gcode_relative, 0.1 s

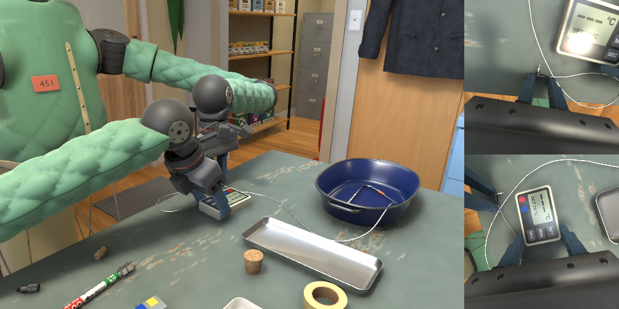R 711 -70 825, 11 45 -88, 97 -23 0, 65. L 648 40 814, 6 -1 -100, -23 -97 0, 25. Camera 1071 -593 1166, -48 80 -35, 86 52 1

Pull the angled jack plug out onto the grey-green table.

T1 G91 G1 X0.0 Y0.1 Z0.0 A0.0 B0.0 C0.0 S54.0
T2 G91 G1 X0.0 Y0.1 Z0.0 A0.0 B0.0 C0.0 S0.0
